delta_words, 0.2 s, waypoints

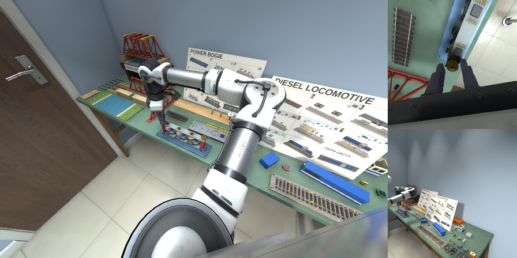R -148 415 449, 0 100 0, 9 0 -100, 31. Base. Camera 512, 0 73 68, 100 0 0

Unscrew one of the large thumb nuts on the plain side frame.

R right 0 tipaway 0 close 31
